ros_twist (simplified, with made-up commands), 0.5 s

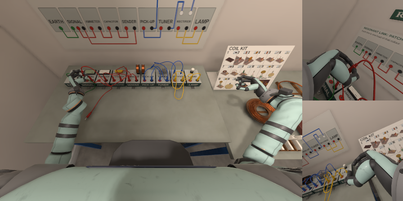R 429 -410 196, 40 85 -34, 91 -42 0, 11, tips 15 23 91, 14 56 91, 5 36 62. L 516 365 183, 91 -40 -6, -41 -89 -21, 0, tips 15 -30 89, 16 -47 90, 6 -38 52. Base. Head 0 55. Camera 104 0 578, 50 0 -86, 0 -100 0

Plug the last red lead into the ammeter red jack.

right_twist: {linear: {x: 0.000, y: -0.001, z: 0.000}, angular: {x: 0.00, y: 0.00, z: 0.00}}
right_gripper: {position: 0.011}
right_thumb: {thumb_x: 0.000, thumb_y: 0.000, thumb_z: 0.000}
right_index: {index_x: 0.000, index_y: 0.000, index_z: 0.000}
right_middle: {middle_x: 0.000, middle_y: 0.000, middle_z: 0.000}
left_twist: {linear: {x: -0.061, y: -0.002, z: -0.074}, angular: {x: -0.29, y: 0.12, z: 0.61}}
left_gripper: {position: 0.000}
left_thumb: {thumb_x: 0.000, thumb_y: 0.000, thumb_z: 0.000}
left_index: {index_x: 0.000, index_y: 0.000, index_z: 0.000}
left_middle: {middle_x: 0.000, middle_y: 0.000, middle_z: 0.000}
cmd_vel: {linear: {x: 0.000, y: 0.000}, angular: {z: 0.000}}
head: {pan: 0.00, tilt: 0.00}
